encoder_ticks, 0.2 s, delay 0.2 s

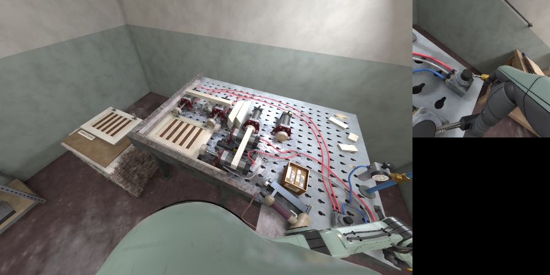R joints 98 45 47 -23 -62 40, -77 -751 869, 0 1 -100, -67 -74 -1, 84, tips 15 -14 147, 19 125 148, 8 53 89, -14 48 80. Torso joints 675. Base. Head -15 50. Camera 104 -19 1650, 62 -17 -77, -26 -97 0
3161,2557,2582,1791,1342,2498,84,15,-14,147,19,125,148,8,53,89,-14,48,80,675,0,0,2048,1877,2618

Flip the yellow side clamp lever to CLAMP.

3159,2541,2620,1794,1323,2492,65,25,-7,150,20,123,149,8,53,89,-14,48,80,675,0,0,2048,1877,2618
